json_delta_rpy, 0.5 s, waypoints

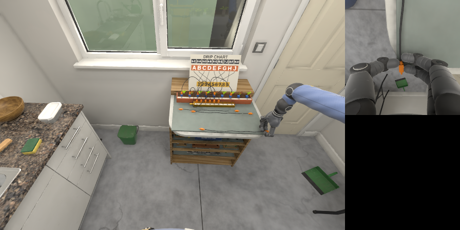R 785 -642 861, 1 0 -100, 100 -7 1, 6, tips 0 -19 159, 15 6 161, -15 14 160. Base. Camera 138 -9 1713, 68 2 -73, 2 -100 -1

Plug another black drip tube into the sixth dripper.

{"arm": {"position": {"x": 0.3, "y": 0.5, "z": 21.8}, "grip": 0.00, "thumb": {"thumb_x": 0.0, "thumb_y": 7.5, "thumb_z": -3.0}, "index": {"index_x": 0.0, "index_y": -3.5, "index_z": -2.7}, "middle": {"middle_x": 0.0, "middle_y": -5.0, "middle_z": -1.8}}, "base": {"forward": -0.1, "left": -0.1, "turn_left": 0.0}}
